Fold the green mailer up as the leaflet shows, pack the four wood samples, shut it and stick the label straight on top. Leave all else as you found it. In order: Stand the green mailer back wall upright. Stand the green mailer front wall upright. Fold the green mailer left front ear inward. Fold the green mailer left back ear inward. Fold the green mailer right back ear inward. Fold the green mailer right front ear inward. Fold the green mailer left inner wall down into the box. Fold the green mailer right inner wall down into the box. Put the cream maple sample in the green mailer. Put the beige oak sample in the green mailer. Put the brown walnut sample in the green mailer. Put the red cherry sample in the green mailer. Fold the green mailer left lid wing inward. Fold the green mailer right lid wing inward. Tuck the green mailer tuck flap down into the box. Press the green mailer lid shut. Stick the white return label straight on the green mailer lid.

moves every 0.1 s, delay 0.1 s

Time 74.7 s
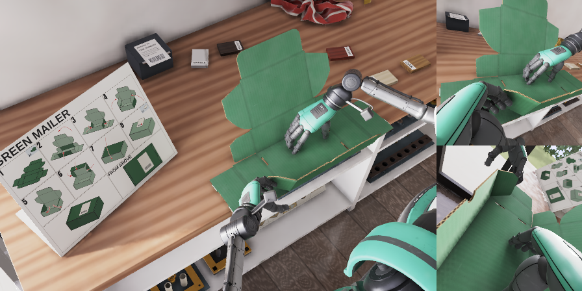C552 R563765459497600501411498454096t514490624i521601626m504600624r487602621l473600605e657725434 L536756409573561530538500408054t516485624i521418626m504416625r488416622l472414609e505705291

Li500497500
Li501494501
Li501495500m500499500
hold
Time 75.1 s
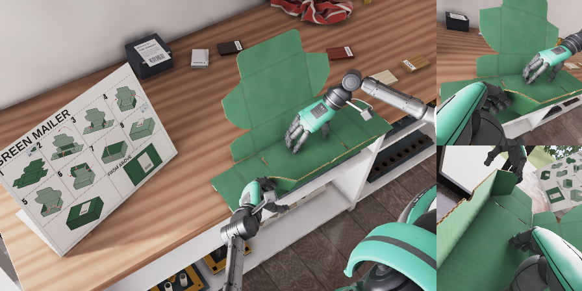C552 R563765459497600501411498454096t514490624i521601626m504600624r487602621l473600605e657725434 L537756409573561530538500408057t515489624i521417626m504417625r488416622l472414609e505705291

hold
Li500498500
hold
L501501504500497500500t500498500i500501500r500503500l500503500
L506500506500491499500t500491499i500505500m500502500
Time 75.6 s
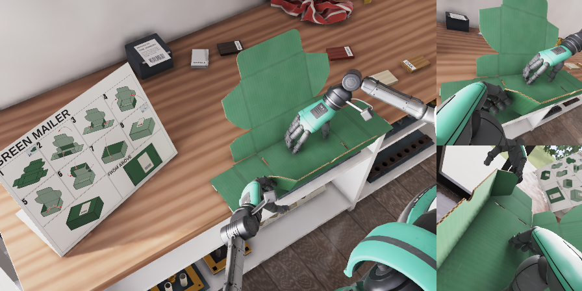C552 R563765459497600501411498454096t514490624i521601626m504600624r487602621l473600605e657725434 L537756409573561530538500408059t515490624i521416625m504416625r488416622l472414609e505705291

L511499508501488498500t500484499i499509500m500504500e505506496
L514498509502487498500t501479497i500511499m500507499e516521492
L516499509502486497500t500503500i500501500m500503500r500503500l500502500e530537489
L518498512502482497500m500502500l500503500
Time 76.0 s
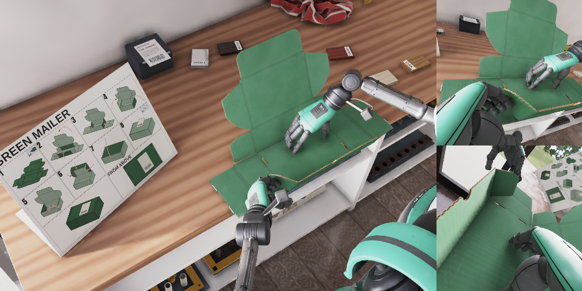C552 R563765459497600501411498454096t514490624i521601626m504600624r487602621l473600605e657725434 L541755411569560542552500415037t516475623i520425625m504420625r488419622l472417609e508708289

L518498514502479497500t499509502i501497501m500503501r500505500l500504500
L514499516502484497500i501499501l500504500
L511502518501493498500t500498500i501501500m500502500l500501500
L509503518501498498500t500495500i500505500m500505500r500505500l500504500
